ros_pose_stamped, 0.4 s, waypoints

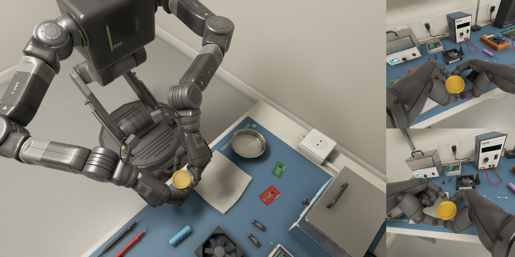R 622 -220 62, 10 73 -67, 98 -17 -4, 40, tips 15 20 124, 23 76 125, 5 74 125, -10 43 56, -22 42 51. L 625 -204 81, 1 -47 -88, -100 4 -3, 31, tips 14 -15 124, 15 -79 125, 6 -44 67, -10 -40 59, -21 -39 54. Camera 856 -394 748, -41 40 -82, 70 71 0
right_pose: {position: {x: 0.6222, y: -0.2201, z: 0.0617}, orientation: {x: -0.704, y: -0.582, z: -0.300, w: 0.274}}
right_gripper: {position: 0.0403}
right_thumb: {thumb_x: 0.0148, thumb_y: 0.0199, thumb_z: 0.1243}
right_index: {index_x: 0.0234, index_y: 0.0761, index_z: 0.1253}
right_middle: {middle_x: 0.0052, middle_y: 0.0744, middle_z: 0.1249}
right_ring: {ring_x: -0.0104, ring_y: 0.0430, ring_z: 0.0555}
right_little: {little_x: -0.0220, little_y: 0.0416, little_z: 0.0506}
left_pose: {position: {x: 0.6246, y: -0.2039, z: 0.0808}, orientation: {x: 0.669, y: -0.702, z: 0.180, w: 0.163}}
left_gripper: {position: 0.0314}
left_thumb: {thumb_x: 0.0143, thumb_y: -0.0147, thumb_z: 0.1244}
left_index: {index_x: 0.0148, index_y: -0.0785, index_z: 0.1254}
left_middle: {middle_x: 0.0061, middle_y: -0.0437, middle_z: 0.0674}
left_ring: {ring_x: -0.0097, ring_y: -0.0397, ring_z: 0.0594}
left_little: {little_x: -0.0211, little_y: -0.0392, little_z: 0.0537}

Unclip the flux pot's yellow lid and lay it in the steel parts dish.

right_pose: {position: {x: 0.6220, y: -0.2189, z: 0.0621}, orientation: {x: -0.703, y: -0.583, z: -0.300, w: 0.274}}
right_gripper: {position: 0.0255}
right_thumb: {thumb_x: 0.0193, thumb_y: 0.0598, thumb_z: 0.1092}
right_index: {index_x: 0.0217, index_y: 0.0534, index_z: 0.1195}
right_middle: {middle_x: 0.0051, middle_y: 0.0567, middle_z: 0.1190}
right_ring: {ring_x: -0.0106, ring_y: 0.0433, ring_z: 0.0554}
right_little: {little_x: -0.0216, little_y: 0.0416, little_z: 0.0505}
left_pose: {position: {x: 0.6242, y: -0.2050, z: 0.0869}, orientation: {x: 0.669, y: -0.703, z: 0.180, w: 0.163}}
left_gripper: {position: 0.0167}
left_thumb: {thumb_x: 0.0192, thumb_y: -0.0573, thumb_z: 0.1102}
left_index: {index_x: 0.0208, index_y: -0.0355, index_z: 0.1098}
left_middle: {middle_x: 0.0061, middle_y: -0.0437, middle_z: 0.0642}
left_ring: {ring_x: -0.0098, ring_y: -0.0403, ring_z: 0.0577}
left_little: {little_x: -0.0210, little_y: -0.0402, little_z: 0.0521}
